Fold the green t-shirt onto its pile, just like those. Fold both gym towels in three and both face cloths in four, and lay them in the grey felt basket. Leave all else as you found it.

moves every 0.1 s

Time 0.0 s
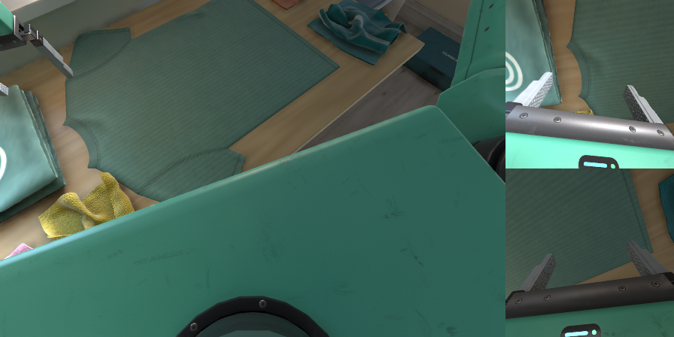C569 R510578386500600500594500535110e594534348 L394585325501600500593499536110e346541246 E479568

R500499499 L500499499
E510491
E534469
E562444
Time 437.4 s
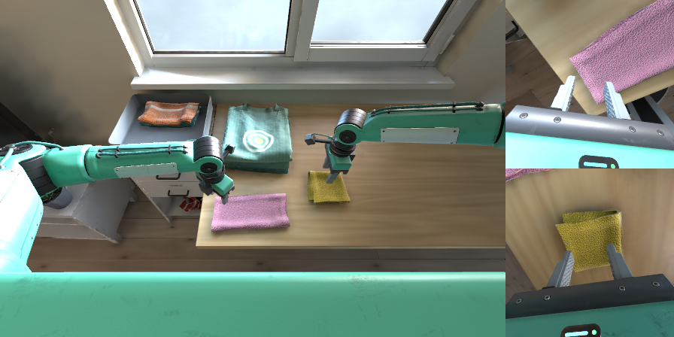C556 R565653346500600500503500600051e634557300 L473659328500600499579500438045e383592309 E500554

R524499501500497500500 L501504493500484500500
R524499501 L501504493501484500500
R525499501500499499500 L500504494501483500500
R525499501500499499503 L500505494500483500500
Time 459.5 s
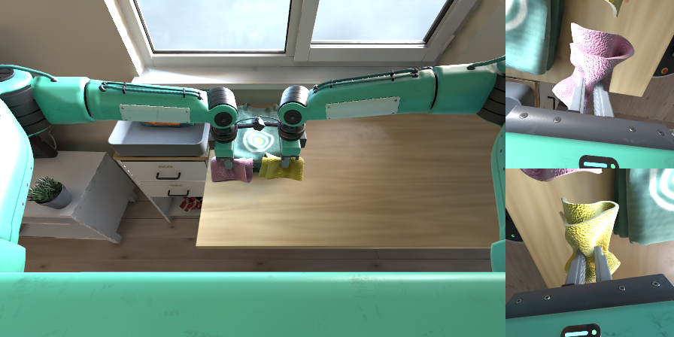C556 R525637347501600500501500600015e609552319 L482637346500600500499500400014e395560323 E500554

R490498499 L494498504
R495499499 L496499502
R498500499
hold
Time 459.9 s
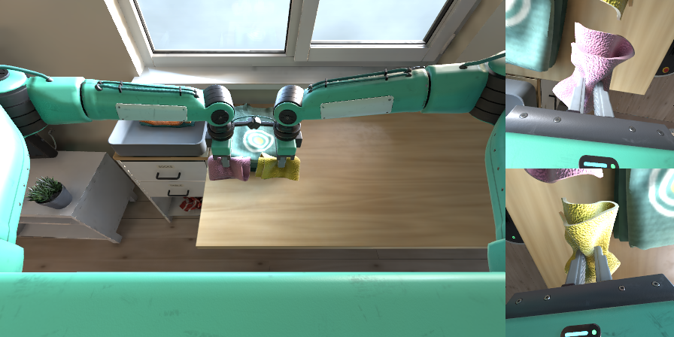C556 R523637347500600500501500600015e607552320 L480637348500600500499500400014e394560322 E500554

R500499499
hold
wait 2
L501499499
R501499499
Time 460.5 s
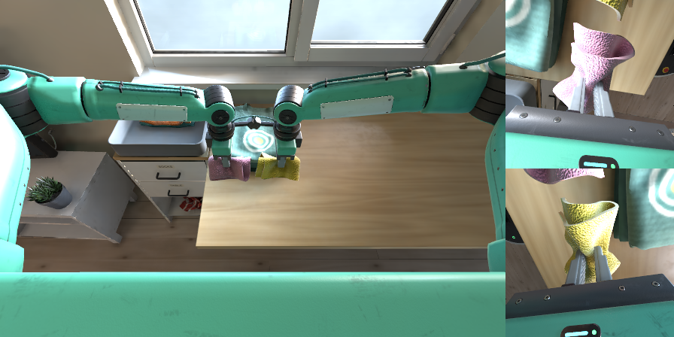C556 R523637347500600500501500600015e607552320 L480637347500600500499500400014e394560322 E500554

hold
hold
hold
B501502500
B504507500
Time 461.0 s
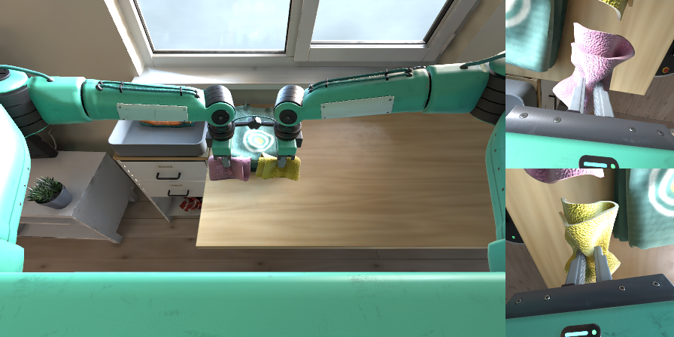C556 R523637347500600500501500600015e606552320 L480637348500600500499500400014e394560322 E500554

B508515500
B511524500
B515532500
B519539501
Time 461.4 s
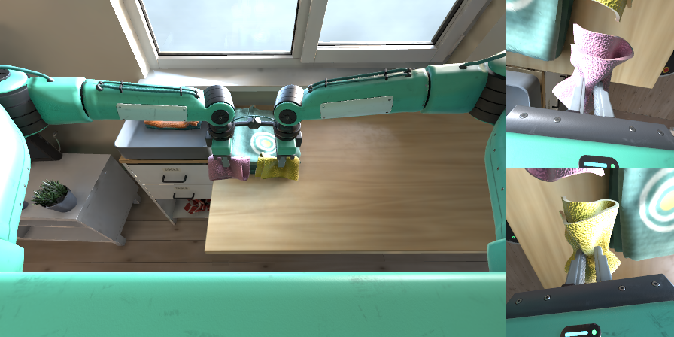C556 R523637347500600500501500600015e606552320 L480637348499600500499500400014e393560322 E500554

B522544501
B524549500
B526553500
B528557500
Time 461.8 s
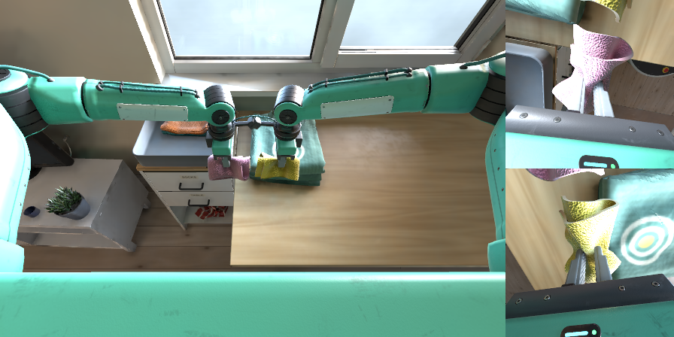C556 R523637347500600500501500600015e603552322 L480637348500600500499500400014e390560324 E500554

B529559501
B530560501
B530561500
B529560500
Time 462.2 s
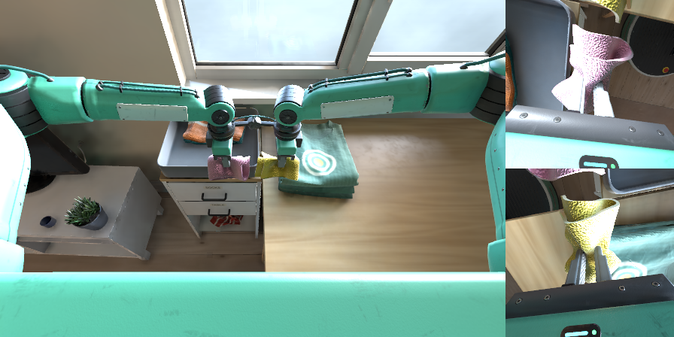C556 R523637347500600500501500600015e603552321 L480637348500600500499500400014e391560324 E500554

B528557501
B527553501
B525549500
B522544500
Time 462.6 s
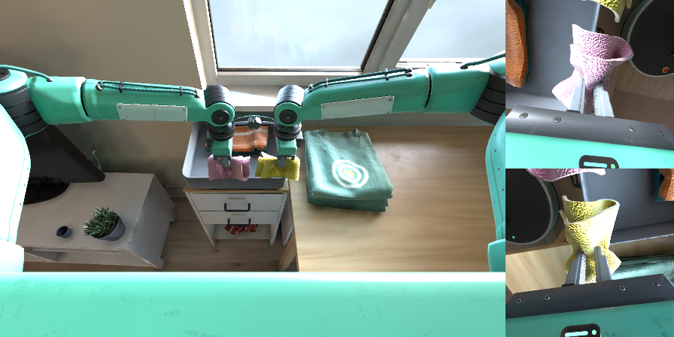C556 R523637347501600500501500600015e605552321 L481637347500600500499500400014e392560323 E500554

B518538500
B515532500
B512524500
B508516500
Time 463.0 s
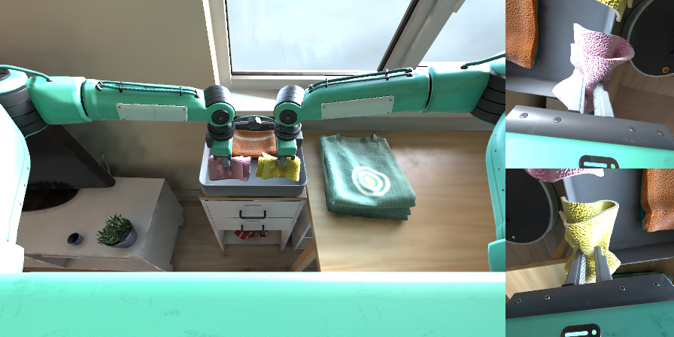C556 R524637347501600500501500600015e608552319 L481637347500600500499500400014e395560322 E500554

B504508501
hold
hold
hold
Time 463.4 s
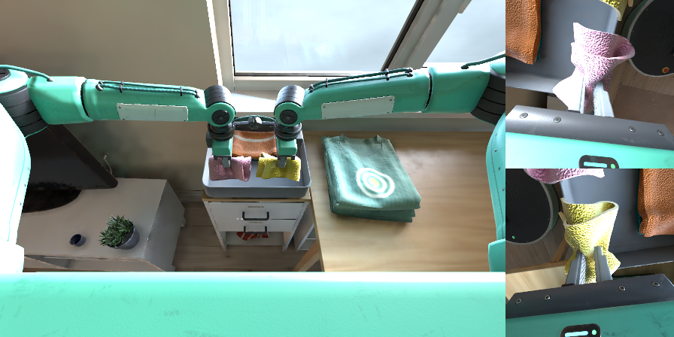C556 R523637347500600500501500600015e607552320 L480637347500600500499500400014e394560322 E500554

hold
hold
hold
hold
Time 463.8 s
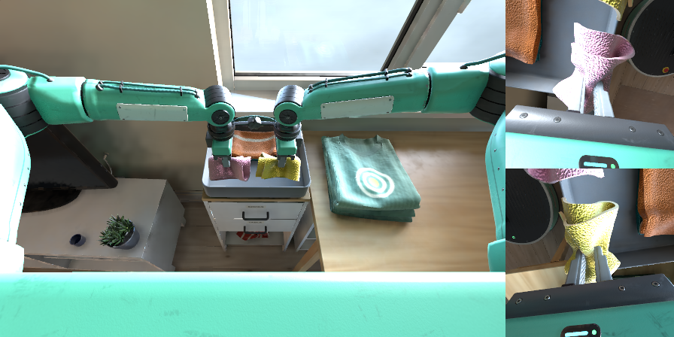C556 R523637347500600500501500600015e607552320 L480637347500600500499500400014e394560322 E500554

L500499499
R501500501 L500500502
R501502505 L501502505
R501505510 L502505509
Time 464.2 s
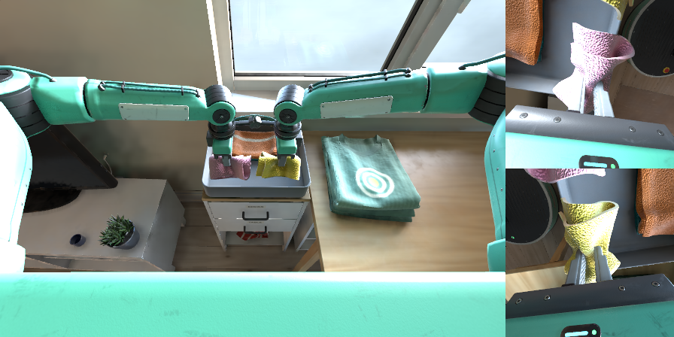C556 R524638349500600500501500600015e607553320 L481638349500600500499500400014e394560322 E500554

R501508514 L502507514
R502511516 L501511516
R503514516 L502514516501501500500
R502517512 L502517512
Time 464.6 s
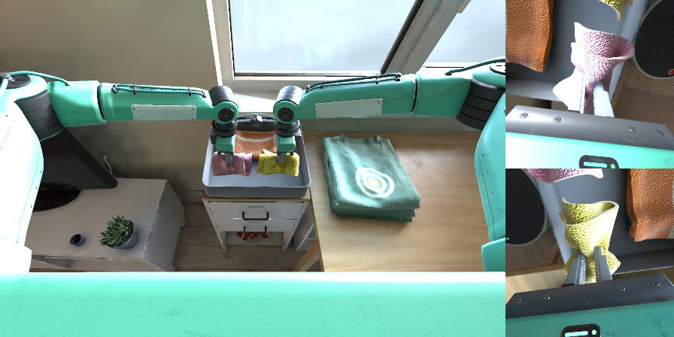C556 R525644356500600499501501600015e605556321 L482644356500600500499500400014e398563323 E500554

R502519508501500501500 L502519508
R501521505e495512502 L501521506
R501524504e493512503 L501523504e509513502
R500524502 L501524502e507512501
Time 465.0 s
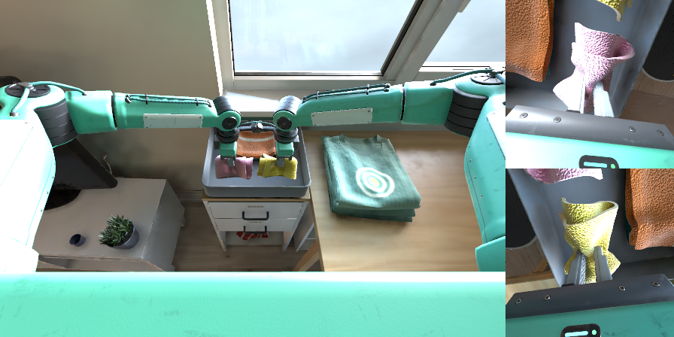C556 R525654359500600500501500600015e603562322 L482654359500600500498500400014e401569324 E500554

R501524501 L500524501e506513500
R500524500 L500525499e506515500
R500523499 L500523499e506513500
R500520499 L500520499
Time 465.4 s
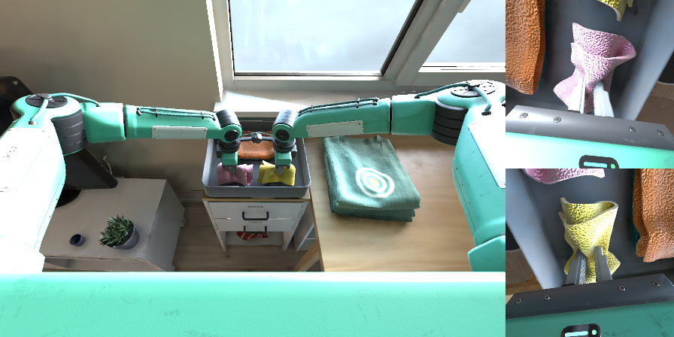C556 R525665359500600500501500600015e600568322 L482665359500600500498500400014e403574324 E500554

R500516499 L500515500
R500511498 L500511499
R500506499 L500506499
R500502499 L500502499
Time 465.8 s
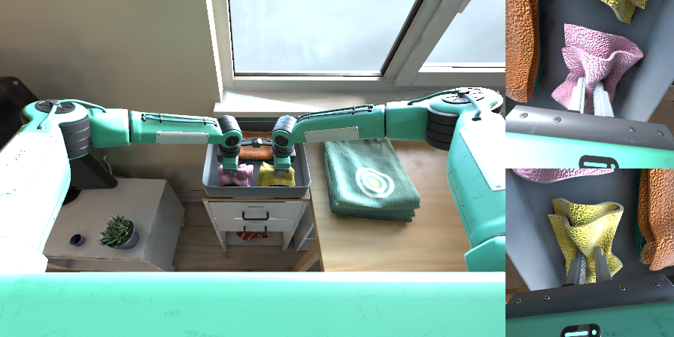C556 R525670359500600500501500600014e599571322 L482670360500600500499500400014e404578324 E500554

hold
hold
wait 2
R500501499 L500501499500500499500
R500504500499501499500 L500505499
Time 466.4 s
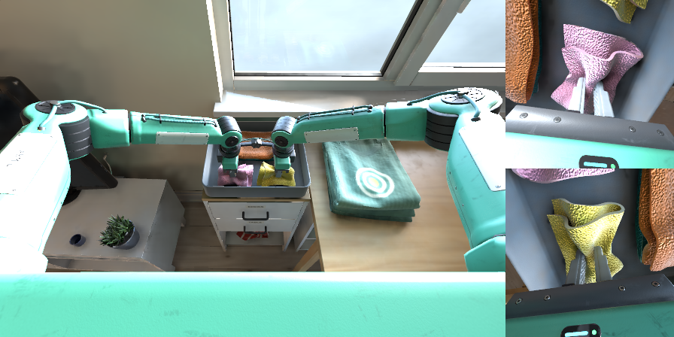C556 R525670359500600500501500600014e599572322 L482671360500600500499500400014e404578324 E500554

R500505500 L499505500
R500504499 L499503500
L500502499
L500502499
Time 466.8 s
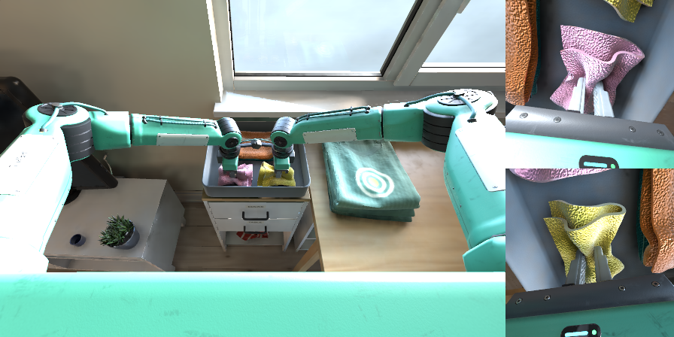C556 R525671359500600500502500600014e598572323 L482672360500600500499500400014e404579324 E500554

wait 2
R500501499
hold
R500501499500500500510 L500501499499500500510
R500501499500500500506 L500501499499500500507
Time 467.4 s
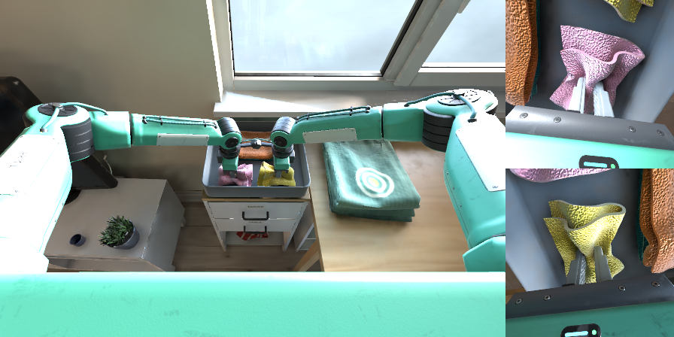C556 R525671359500600500501500600023e598572323 L482672360501600500499500400022e404579324 E500554

L499501499500500500500
R500501499500501500495 L500500499501500500497
L500500499
R500501499 L500501499
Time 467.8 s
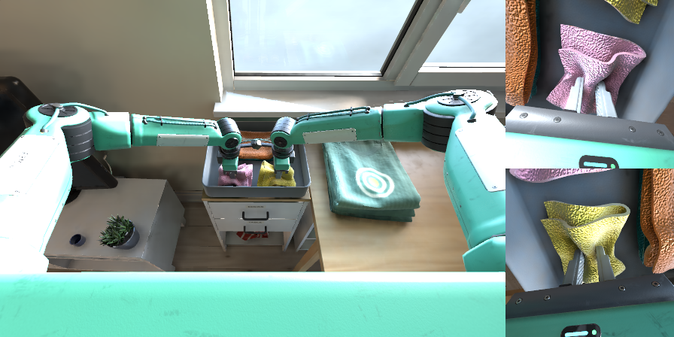C556 R525672359500600499502501600020e598573322 L482672360501600500499500400019e404579324 E500554

R500502499500500500508 L500502499500500500509
hold
hold
L500500499
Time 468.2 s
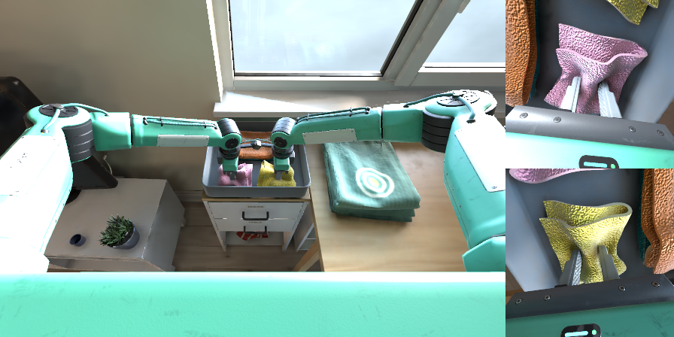C556 R525672359500600499502501600028e598573322 L482673360501600500499500400028e405580324 E500554

R499500500500500500508 L500500499500500500508
hold
R500501499 L500501499
hold
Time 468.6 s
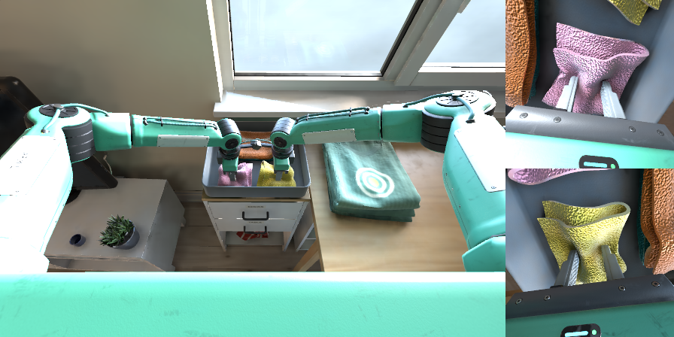C556 R525672359500600499502501600036e598573322 L482673360501600500499500400036e405580324 E500554

R500500499500500500508 L500500499500500500508
hold
hold
R500501499 L500501499
R500501499501500500508 L500501499500500500508
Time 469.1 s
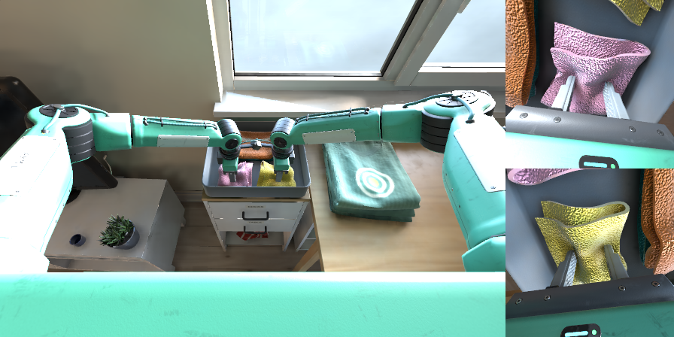C556 R525672359500600499502501600044e598573322 L482673360501600500499500400044e405580324 E500554

R500500499
hold
R500500499
R500501499500500500507 L500500499500500500508
L500501499
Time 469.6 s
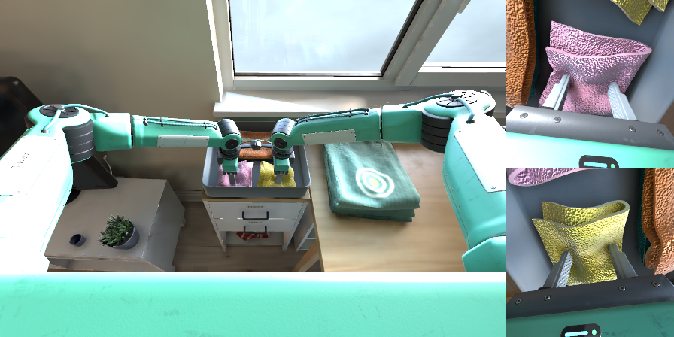C556 R525673359500600500502500600059e598573322 L482673360501600500499500400059e405580324 E500554

hold
hold
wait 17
R500496499 L500496499
R500491499500499500500 L500491499
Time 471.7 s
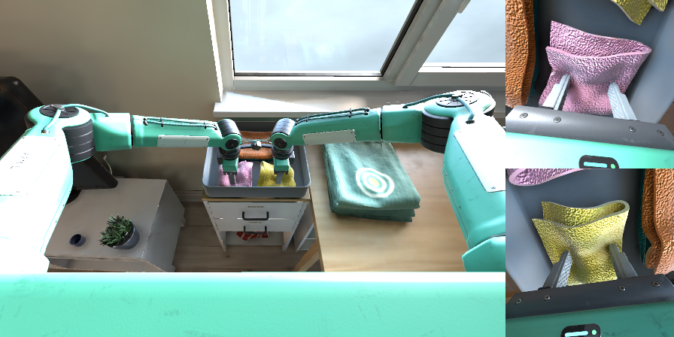C556 R525672359500600500502500600059e598573322 L482673360500600500499500400059e404580324 E500554

R499483499 L500483500499500500500
R499476500 L499476500
R500473501 L498472501500500501500
R502473502 L498472502
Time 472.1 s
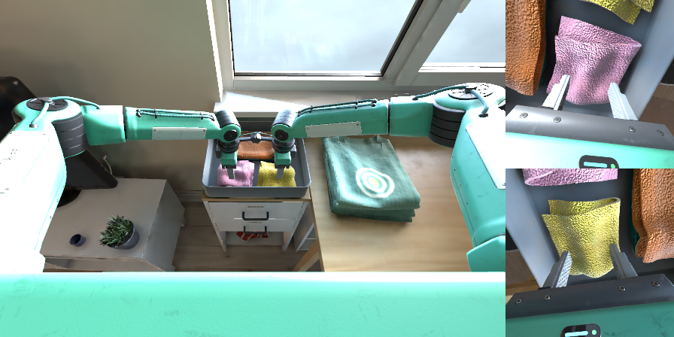C556 R525663359500600500501500600059e600568322 L482664360500600499499499400060e403575324 E500554

R503473504e503485500 L498472504e498485502
R504473507e502485500 L496473507e496484501
R505474509e503487500 L495474509e498487501
R505477510e502490500 L494477510e499489501
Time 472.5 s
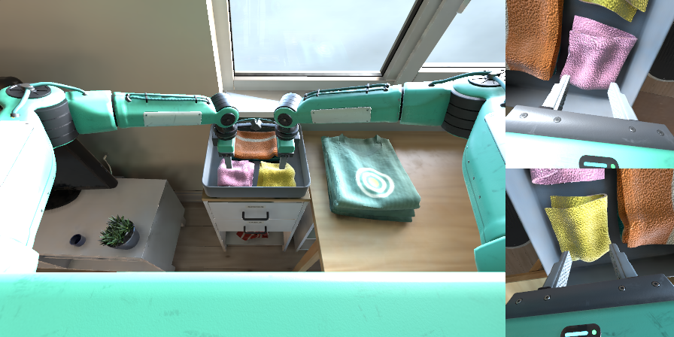C556 R527652362500600500501500600059e603562322 L480652363500600500499500400060e401568324 E500554

R504483509500499500500 L495483508
R504490505 L497489505
R502494502500500500500 L499494501
hold
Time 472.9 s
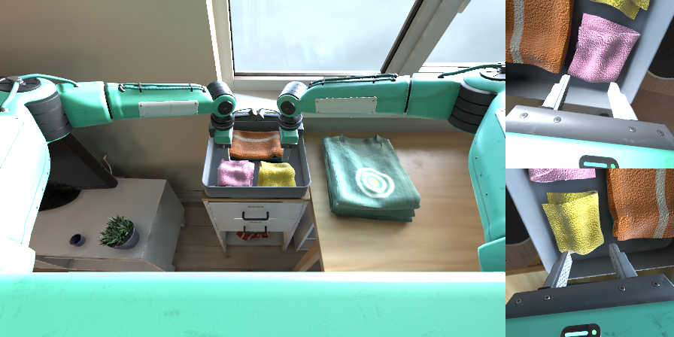C556 R528647365500600500501500600059e604559321 L479647366500600499499499400060e400565324 E500554

hold
L500500499
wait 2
R500500497500500502506 L499500499500500498505
R501501495500500504518 L499500498500500496518
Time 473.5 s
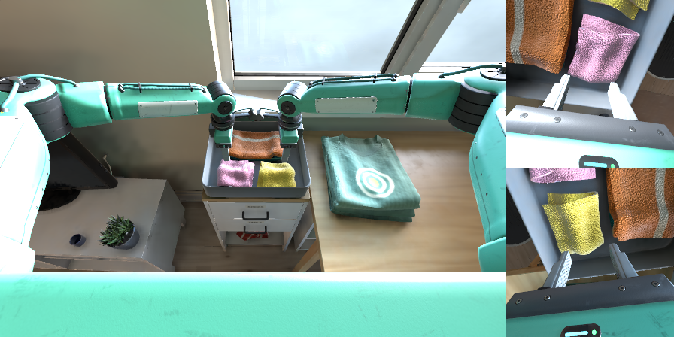C556 R528647365500600500501500600060e604559321 L479647366500600499499499400060e399566324 E500554

R501502492501500507500 L499501496500500493500
R502502490501500510513 L499503494500500490513
R502503488500500511500 L498503494500500489500
R502503488500501511513 L498502495501500489512
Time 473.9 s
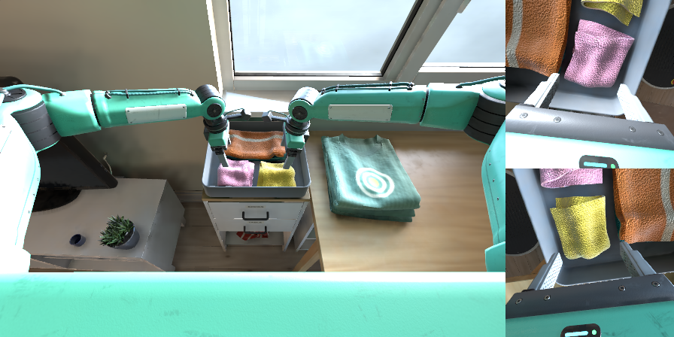C556 R529648361486599500501500600090e613563316 L478648365514599499499499400091e392569320 E500554

R501503489500501510500 L499503495501500489500
R501503489500500510505 L499503495500500490506
R501502491500500508500 L499502495500500492500
R501501494500500505500 L499500497500500495500
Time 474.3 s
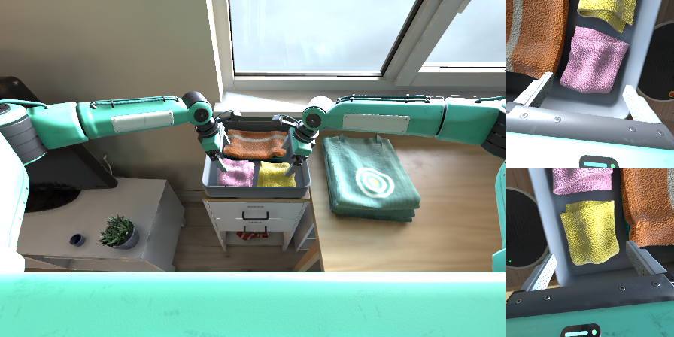C556 R529650357472596501502500600108e621567311 L478649363529596500499500400109e385574315 E500554

R500500497500500503500 L499500498500500497500
Re499498501
hold
hold
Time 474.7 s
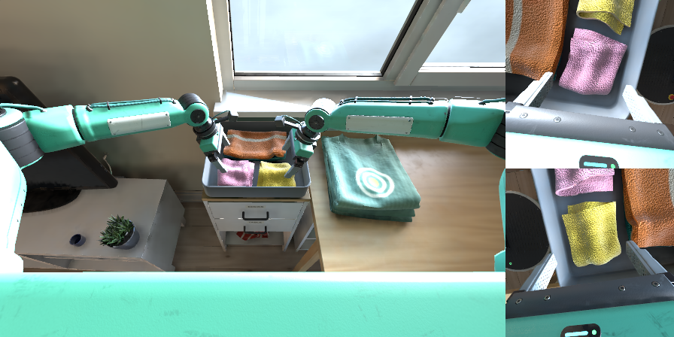C556 R529650357469595501502500600108e622566310 L477650363531595500499500400109e384574314 E500554

hold
R501498499500502500497
R501499499499504499500
R501499499499505499495
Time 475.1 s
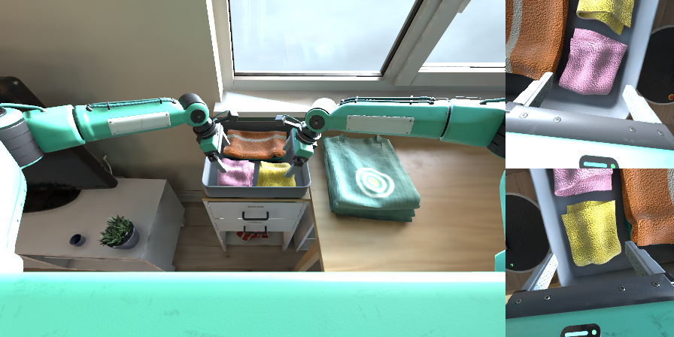C556 R530650357469595501504500600105e622566310 L477650363531595500499500400109e384574314 E500554

R501499500498506499500
R502499500498508499495
R502499500498511499500
R502500499497513499492
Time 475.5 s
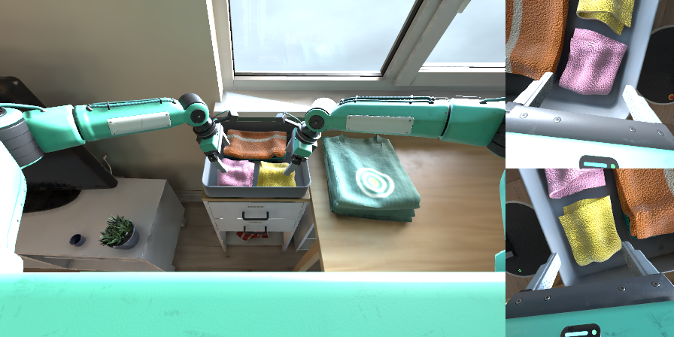C556 R530650357471596502515503599095e622566310 L477650363531595500499500400109e384574314 E500554

R502500500496514499500
R503500500496515499493
R503500500496516498500
R503500500496516498494
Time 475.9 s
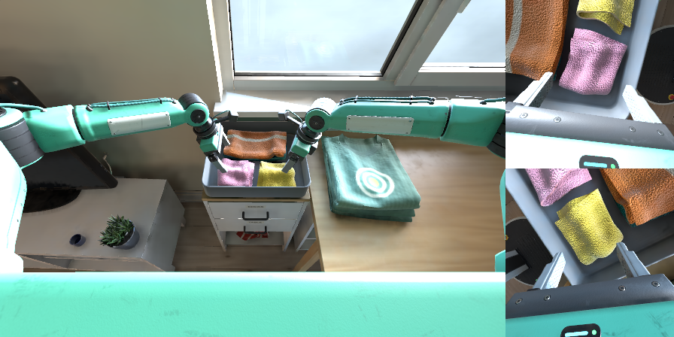C556 R531650357473596502537508593080e621566310 L477650363531595500499500400109e384574314 E500554

R503500500496516498500e498496502
R503500500496516499494
R503500500496516499500
R503501499496516498493
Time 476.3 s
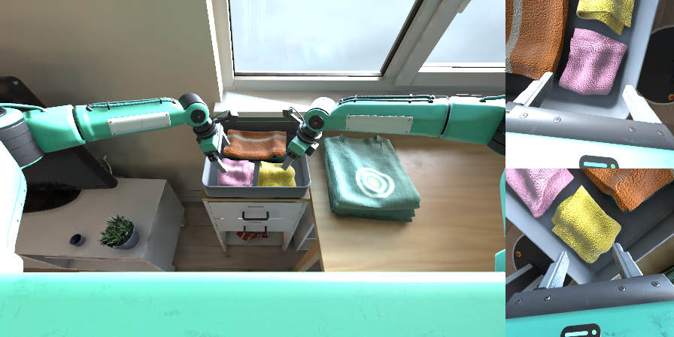C556 R533650358476597502562513578068e621565311 L477650363531595500499500400109e384574315 E500554

R503501499496516498500
R503501500495516498495
R503501500495516498500
R503502499496516499494
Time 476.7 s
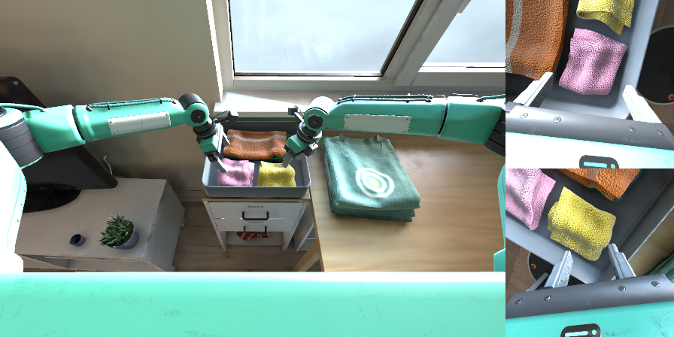C556 R534651358479598501579516559056e620566311 L477650363531595500499500400109e384574315 E500554

R503502499496516499500e497500502
R504502500496516498494
R504503500497516498500
R504506500497516499494
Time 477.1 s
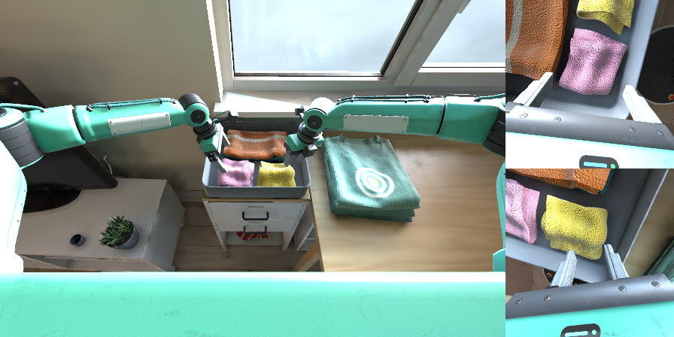C556 R536653358481598500591517539044e620566312 L477650363531595500499500400109e384574315 E500554

R504509500497516499500
R504511500497516499497
R503513500498516498500e495504503
R503515500498515498500
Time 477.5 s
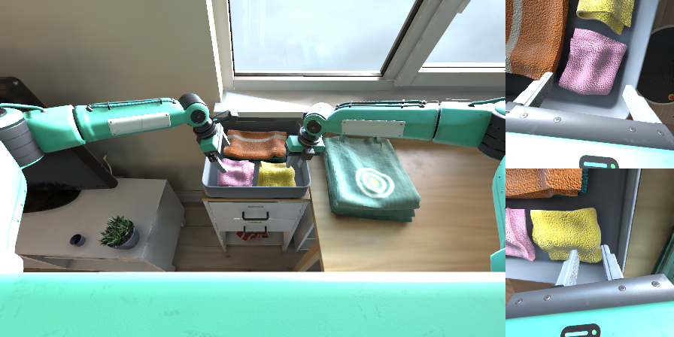C556 R538658359484599500598516511035e619568312 L477650363531595500499500400109e384574315 E500554

R501515499498511499500 L500499499
R500515499499507500500
R500516499
R500516499500501500500
